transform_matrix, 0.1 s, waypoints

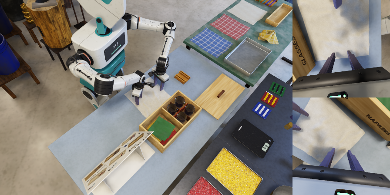R 366 -74 53, 0 0 -100, 24 -97 0, 52. L 421 111 40, 0 0 -100, -96 29 0, 52. Base. Camera 758 -686 1211, -26 48 -84, 85 53 4
right matrix: 0.971 0.241 -0.001 0.366 0.241 -0.971 -0.004 -0.074 -0.002 0.004 -1.000 0.053; gripper: 0.052
left matrix: -0.290 -0.957 0.004 0.421 -0.957 0.290 0.000 0.111 -0.001 -0.004 -1.000 0.040; gripper: 0.052
base: 0.000 0.000 0.000

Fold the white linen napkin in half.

right matrix: 0.958 0.288 -0.001 0.366 0.288 -0.958 -0.005 -0.075 -0.002 0.004 -1.000 0.051
left matrix: -0.299 -0.954 0.004 0.421 -0.954 0.299 0.000 0.111 -0.002 -0.004 -1.000 0.039
